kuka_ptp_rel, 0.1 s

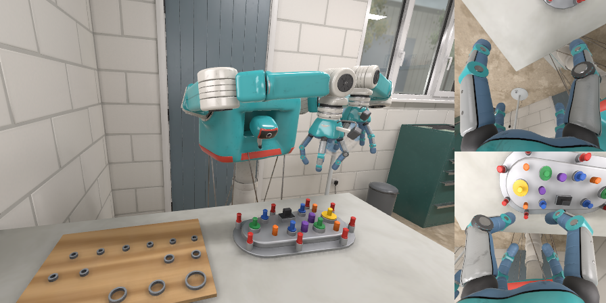R joints 93 37 -69 91 -80 95 40, 451 -75 1067, -4 2 -100, -84 -54 2, 59, tips 0 -36 123, 36 0 123, 0 36 123, -36 0 123. L joints 90 46 -63 105 -79 99 -11, 412 122 1092, 0 0 -100, 0 -100 0, 126, tips 0 73 123, 73 0 123, 0 -73 123, -73 0 123. Torso joints 471. Base. Camera 812 -593 1253, -83 49 -27, 50 86 4

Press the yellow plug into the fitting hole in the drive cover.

R: PTP_REL {A1 0.00, A2 0.10, A3 0.03, A4 0.06, A5 0.04, A6 0.04, A7 -0.03}
R: GRIP(58.8)
